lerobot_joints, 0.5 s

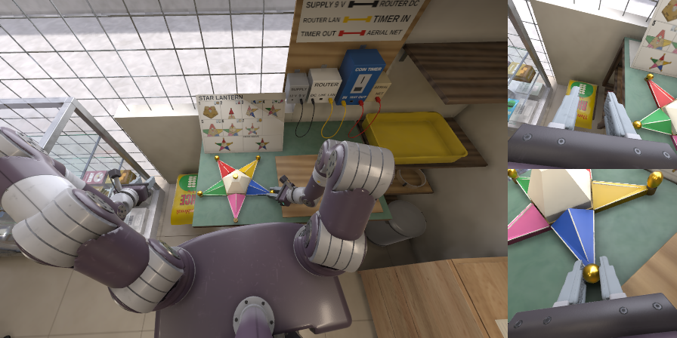R joints 24 42 84 61 113 48 -10, 365 -154 19, 47 55 -69, 77 -64 2, 24. L joints 43 37 27 124 -44 -57 173, 418 344 200, 78 -7 -62, -9 -100 0, 40. Torso joints 807. Base. Camera 8 -10 886, 50 -8 -86, -16 -99 0
{"right_j1.pos": 23.6, "right_j2.pos": 41.9, "right_j3.pos": 84.1, "right_j4.pos": 60.6, "right_j5.pos": 112.6, "right_j6.pos": 48.4, "right_j7.pos": -9.7, "right_grip.pos": 26, "left_j1.pos": 43.1, "left_j2.pos": 37.4, "left_j3.pos": 27.1, "left_j4.pos": 123.6, "left_j5.pos": -44.2, "left_j6.pos": -57.2, "left_j7.pos": 173.0, "left_grip.pos": 42, "t1.pos": 806.5, "forward.pos": 0.0, "left.pos": 0.0, "turn_left.pos": 0.0}

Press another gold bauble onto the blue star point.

{"right_j1.pos": 23.6, "right_j2.pos": 41.8, "right_j3.pos": 84.0, "right_j4.pos": 60.7, "right_j5.pos": 112.0, "right_j6.pos": 48.3, "right_j7.pos": -9.7, "right_grip.pos": 43, "left_j1.pos": 43.1, "left_j2.pos": 37.4, "left_j3.pos": 27.1, "left_j4.pos": 123.6, "left_j5.pos": -44.3, "left_j6.pos": -57.2, "left_j7.pos": 173.0, "left_grip.pos": 42, "t1.pos": 806.5, "forward.pos": 0.0, "left.pos": 0.0, "turn_left.pos": 0.0}
